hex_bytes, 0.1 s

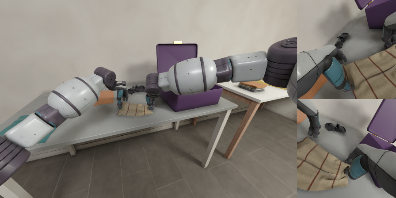R 12 392 620, -5 100 6, 18 -5 98, 0, tips 22 55 150, 30 71 154, 6 68 152. L -181 374 664, 3 100 2, -15 2 -99, 88, tips 21 -3 153, 30 -112 155, 6 -112 154. Base. Head -16 28. Camera 1210, 0 47 88, 100 0 0

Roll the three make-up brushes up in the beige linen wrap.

800800800800800800FF28008008008008008008008008007FD800821800800800429800800800800800800800800800800800800800800
